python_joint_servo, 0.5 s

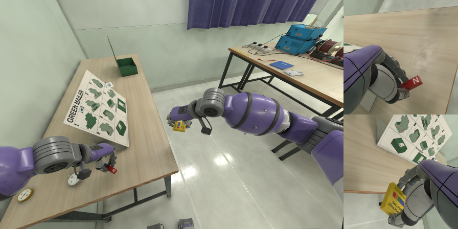R joints 59 51 -65 122 53 -59 -5, 411 -90 150, 25 -11 -96, 40 92 0, 51, tips 15 10 124, 24 77 125, 6 75 125, -10 42 56. L joints 56 76 -79 134 46 -57 38, 290 223 84, -20 13 -97, -85 47 24, 11, tips 15 -31 125, 24 -56 126, 6 -58 125, -10 -43 56. Torso joints 536. Base. Camera 87 -11 571, 68 -9 -73, -14 -99 0
right.servo_j([1.033, 0.887, -1.134, 2.127, 0.927, -1.024, -0.080])
right.gripper.move(0.051)
right.move_thumb(0.015, 0.010, 0.124)
right.move_index(0.024, 0.077, 0.125)
right.move_middle(0.006, 0.075, 0.125)
right.move_ring(-0.010, 0.042, 0.056)
left.servo_j([0.982, 1.318, -1.379, 2.333, 0.811, -1.002, 0.655])
left.gripper.move(0.011)
left.move_thumb(0.015, -0.031, 0.125)
left.move_index(0.024, -0.056, 0.126)
left.move_middle(0.006, -0.058, 0.125)
left.move_ring(-0.010, -0.043, 0.056)
torso.move(0.536)
base.move(0.000, 0.000, 0.000)

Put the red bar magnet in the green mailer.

right.servo_j([1.033, 0.887, -1.134, 2.125, 0.928, -1.024, -0.081])
right.gripper.move(0.036)
right.move_thumb(0.016, 0.030, 0.122)
right.move_index(0.023, 0.066, 0.123)
right.move_middle(0.006, 0.068, 0.123)
left.servo_j([1.126, 1.063, -1.317, 2.161, 1.060, -0.969, 0.275])
left.gripper.move(0.000)
left.move_thumb(0.018, -0.051, 0.118)
left.move_index(0.022, -0.045, 0.122)
left.move_middle(0.006, -0.050, 0.121)
